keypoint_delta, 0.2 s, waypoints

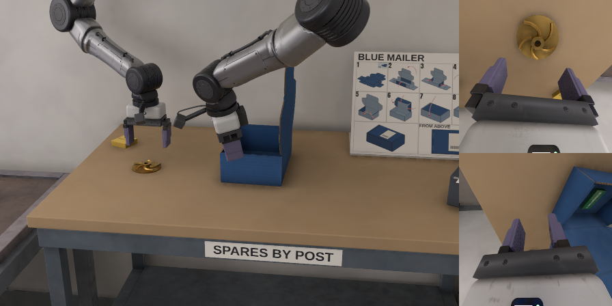R 0 483 1284, 20 96 20, -16 -16 97, 44. L -229 553 1541, 0 100 0, -98 0 21, 94. Base. Camera 622, -1 36 93, 100 1 0

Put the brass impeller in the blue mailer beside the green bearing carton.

R500500500 L498511490499500499499500499
